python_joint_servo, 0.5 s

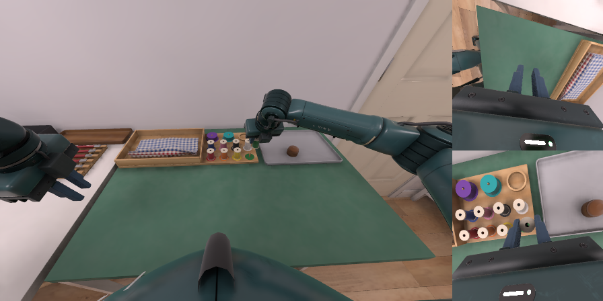R joints 83 37 -81 103 -121 82 62, 555 -135 96, 50 1 -87, 6 -100 2, 27. L joints 98 84 -79 137 -82 97 -37, 317 312 152, 15 0 -99, 99 0 15, 18. Torso joints 283. Base. Camera 113 -3 438, 75 -3 -66, -4 -100 0
right.servo_j([1.443, 0.650, -1.414, 1.798, -2.119, 1.435, 1.082])
right.gripper.move(0.027)
left.servo_j([1.715, 1.474, -1.382, 2.383, -1.437, 1.699, -0.652])
left.gripper.move(0.018)
torso.move(0.283)
base.move(0.000, 0.000, 0.000)

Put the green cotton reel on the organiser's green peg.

right.servo_j([1.407, 0.610, -1.436, 1.802, -2.168, 1.425, 1.131])
right.gripper.move(0.024)
